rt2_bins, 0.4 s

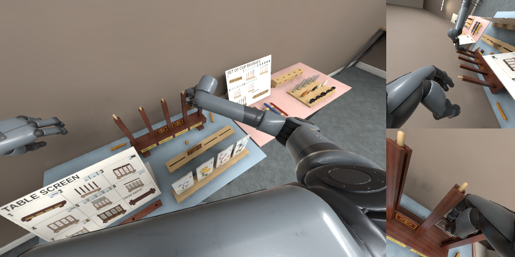R 649 -114 200, 4 3 -100, 96 27 5, 0, tips 16 39 124, 24 54 125, 6 55 124, -14 43 56. L 398 353 399, 56 10 -82, -49 84 -23, 44, tips 16 -16 123, 26 -77 125, 6 -77 125, -13 -41 67. Base. Head -12 55. Camera 121 -15 722, 56 -12 -82, -21 -98 0

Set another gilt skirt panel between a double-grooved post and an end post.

0 128 128 68 128 129 128 254 128 128 128 128 128 128 128 128 128 128 128 128 128 128 128 128 128 128 136 128 128 128 128 128 128 128 128 128 128 128 128 128 128 128 128 128
